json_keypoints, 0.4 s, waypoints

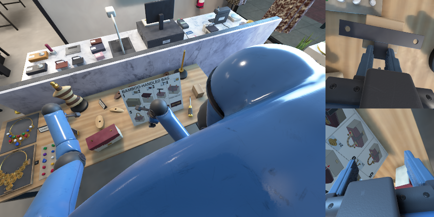R 359 -178 1048, 29 4 -96, -74 64 -20, 90. L 675 280 972, 11 29 -95, 93 -36 0, 26. Base. Head -39 61. Camera 81 -41 1713, 38 -30 -87, -63 -78 0
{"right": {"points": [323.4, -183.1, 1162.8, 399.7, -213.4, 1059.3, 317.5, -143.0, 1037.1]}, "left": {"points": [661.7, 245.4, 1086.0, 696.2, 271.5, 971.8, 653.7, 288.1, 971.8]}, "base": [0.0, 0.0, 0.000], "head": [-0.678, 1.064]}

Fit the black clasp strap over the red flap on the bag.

{"left": {"points": [633.2, 244.2, 1112.6, 669.2, 261.9, 997.7, 632.8, 280.6, 996.5]}, "base": [0.1, 0.1, 0.000]}
